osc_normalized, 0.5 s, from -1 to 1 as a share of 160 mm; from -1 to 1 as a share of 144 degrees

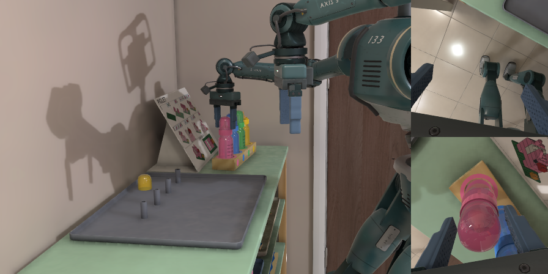R 460 -527 159, 1 0 -100, 72 -69 0, 60. L 367 273 293, 0 0 -100, 0 -100 0, 110. Base. Camera 550 1333 468, -1 -98 -19, -100 2 -3

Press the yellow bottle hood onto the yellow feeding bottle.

[0.046, 0.034, 0.276, 0.000, 0.001, 0.031, -0.08, 0.000, 0.000, 0.000, 0.000, 0.000, 0.000, -1.00, 0.000, 0.000, 0.000]
